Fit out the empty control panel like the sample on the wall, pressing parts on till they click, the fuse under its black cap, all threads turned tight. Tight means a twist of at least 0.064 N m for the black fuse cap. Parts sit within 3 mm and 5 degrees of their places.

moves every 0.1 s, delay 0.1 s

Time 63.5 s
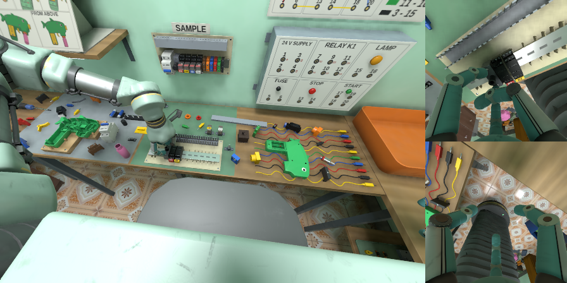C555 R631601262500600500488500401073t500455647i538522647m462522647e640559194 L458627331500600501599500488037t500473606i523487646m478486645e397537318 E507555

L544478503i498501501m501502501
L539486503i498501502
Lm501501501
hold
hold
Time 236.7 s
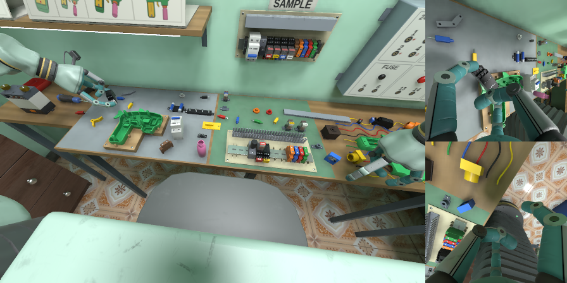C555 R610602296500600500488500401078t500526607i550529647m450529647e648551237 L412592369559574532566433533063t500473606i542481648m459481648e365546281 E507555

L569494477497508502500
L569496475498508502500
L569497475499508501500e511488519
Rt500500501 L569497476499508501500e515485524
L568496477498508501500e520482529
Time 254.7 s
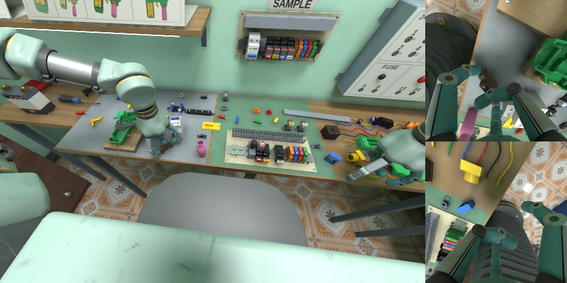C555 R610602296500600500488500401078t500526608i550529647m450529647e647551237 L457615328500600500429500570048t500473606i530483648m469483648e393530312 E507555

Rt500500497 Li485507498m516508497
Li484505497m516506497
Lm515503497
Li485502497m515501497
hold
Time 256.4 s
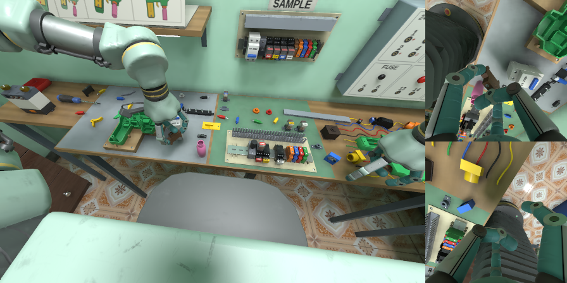C555 R610602296500600500488500401078t500525605i550529647m450529647e647551237 L475598326501600499423502564045t500473606i529487649m470488649e410518319 E507555

L567489494499488499500
L566490494498487499500
L566491494498486499500
Rt500501501 L566491494498486499500
L567492494498486499500
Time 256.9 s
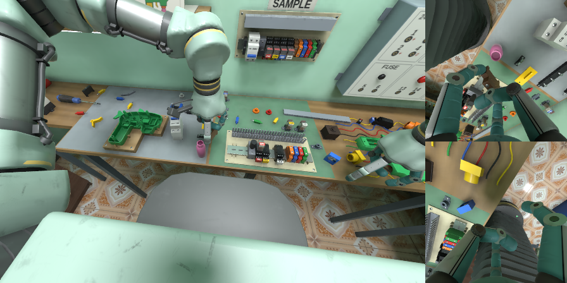C555 R610603296500600500488500401078t500525605i550529647m450529647e647551237 L505593324501600497412503547045t500473606i529487649m470488649e439516326 E507555

Rt500501502 L566492494498486499500
Rt500500502 L566492494498487499500
L566495494498487500500
Rt500500498 L567500494498488500500
Rt500500497 L564507493498489501500
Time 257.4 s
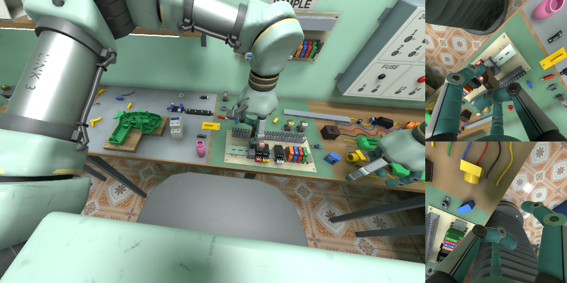C555 R610602296500600500488500401078t500526608i550529647m450529647e647551237 L536591322502600493404504528045t500473606i529487649m470488649e468518325 E507555

L560513493498491501500
L550517494499492501500
L539519495499494501500
L522518497
Rt500500501 L509516498
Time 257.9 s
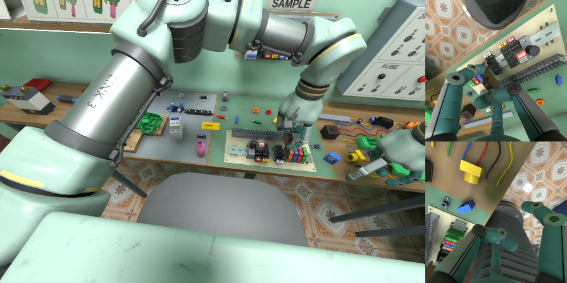C555 R610603296500600500488500401078t500526605i550529647m450529647e646551237 L559598320500600490401502515045t500473606i529487649m470488649e490527320 E507555

L500510499
hold
Rt500500502
hold
Rt500500502
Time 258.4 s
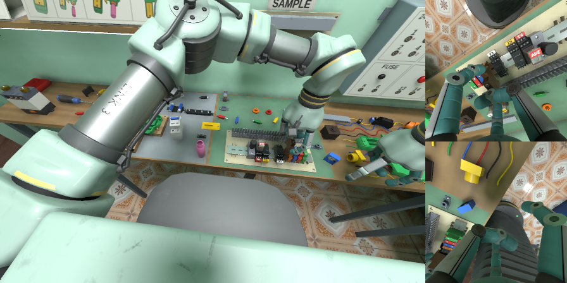C555 R610602296500600500488500401078t500526606i550529647m450529647e647551237 L561602319501600491401502514045t500473606i529487649m470488649e491529320 E507555

hold
Rt500500498
Rt500500497
L500499500500499501500
L500502501499498502500
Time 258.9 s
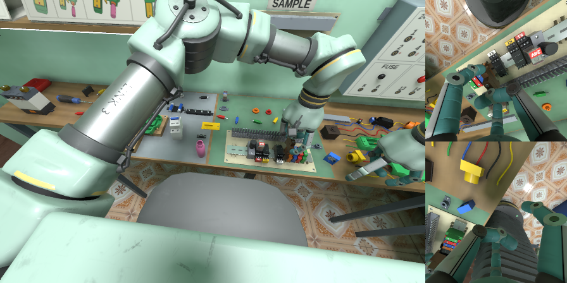C555 R610603296500600500488500401078t500526605i550529647m450529647e647551237 L561601319501600491401502514045t500473606i529487649m470488649e491529320 E507555

L500515501
L500526500
Rt500500501 L499524499
hold
hold
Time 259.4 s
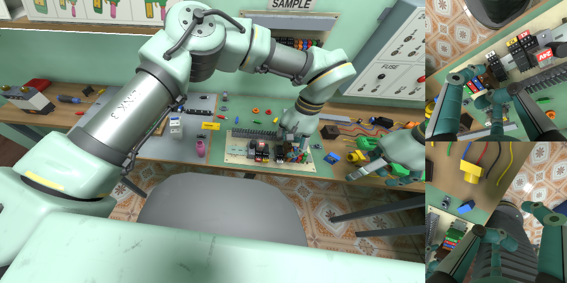C555 R610603296500600500488500401078t500526605i550529647m450529647e647551237 L561609320499599490401500513045t500473606i529487649m470488649e493534321 E507555

Rt500500502
hold
Rt500500502
hold
Rt500500498
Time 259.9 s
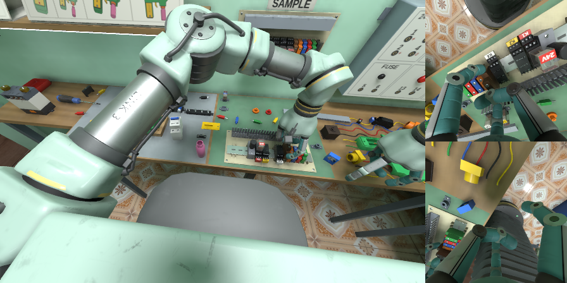C555 R610603296500600500488500401078t500526608i550529647m450529647e647551237 L561609320499599490401500513045t500473606i529487649m470488649e493534321 E507555

Rt500499497 L499499499
L499501498501500500500
L499504498
L499506498
L498505499
L498504499
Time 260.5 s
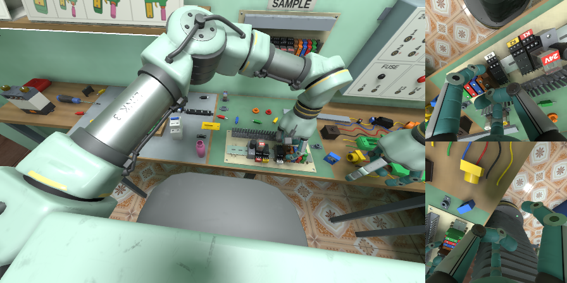C555 R610603296500600500488500401078t500525605i550529647m450529647e647551237 L561611320499600490401500513045t500473606i529487649m470488649e493534321 E507555

Rt500501501 L498502499
L499501498
L499500497503500500500
Rt500500502 L499501495507500499500
L498501496509500499500
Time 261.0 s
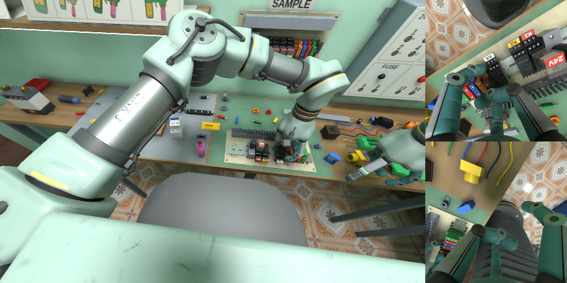C555 R610603296500600500488500401078t500526606i550529647m450529647e647551237 L561613319499600491401500513045t500473606i529487649m470488649e493535321 E507555

L498501496507500499500
Rt500500498 L498500498504500499500
Rt500500497
hold
hold
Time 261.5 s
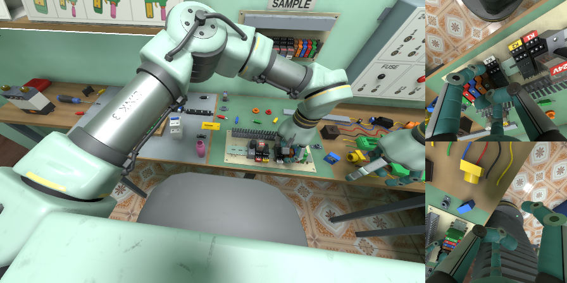C555 R610603296500600500488500401078t500526606i550529647m450529647e647551237 L561613319500600500401500513045t500473606i529487649m470488649e493533320 E507555

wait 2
Rt500500501 L499500499
L499502499
L499505499
Rt500500502 L499506499
L499508499
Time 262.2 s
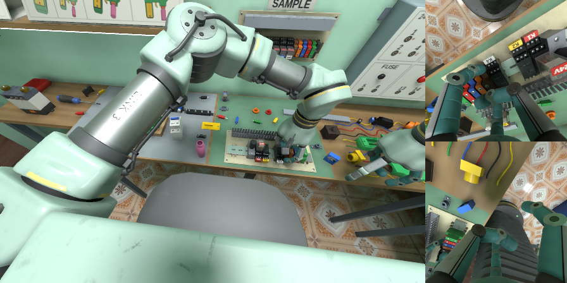C555 R610602296500600500488500401078t500526606i550529647m450529647e647551237 L561614319501600500401501513045t500473606i529487649m470488649e493534321 E507555

Rt500500502 L498510500
L498511500
Rt500500498 L498512499
Rt500500497 L498512499
L498513499
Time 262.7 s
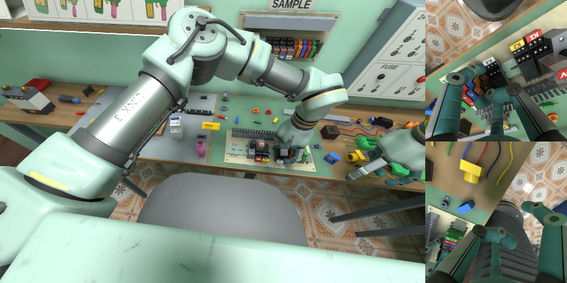C555 R610603296500600500488500401078t500526607i550529647m450529647e647551237 L561616319501600500401501513044t500473606i529488649m471489649e494535321 E507555

L498513499
L499499499500500500500
L499499499500500501500t500501506
Lt500503508
Rt500500501 Lt500503505
